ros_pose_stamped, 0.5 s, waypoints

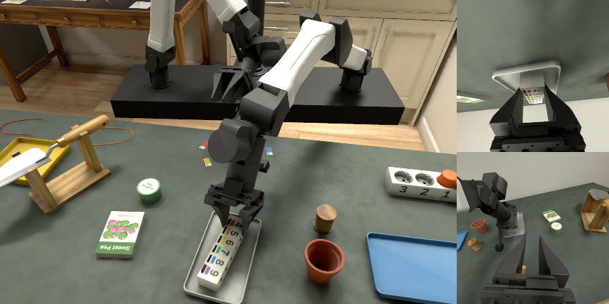R 344 -76 191, 89 -29 -36, -38 -90 -20, 25. L 578 -28 27, 56 -20 -80, 33 94 0, 40. Camera 974 0 580, -75 -7 -66, -8 100 -2
right_pose: {position: {x: 0.3441, y: -0.0758, z: 0.1911}, orientation: {x: 0.797, y: -0.217, z: 0.564, w: 0.029}}
right_gripper: {position: 0.0253}
left_pose: {position: {x: 0.5780, y: -0.0278, z: 0.0266}, orientation: {x: 0.159, y: 0.936, z: -0.054, w: 0.310}}
left_gripper: {position: 0.0395}

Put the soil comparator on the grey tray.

right_pose: {position: {x: 0.3442, y: -0.0758, z: 0.1911}, orientation: {x: 0.797, y: -0.216, z: 0.564, w: 0.030}}
left_pose: {position: {x: 0.5794, y: -0.0286, z: 0.0269}, orientation: {x: 0.158, y: 0.935, z: -0.055, w: 0.313}}
left_gripper: {position: 0.0535}
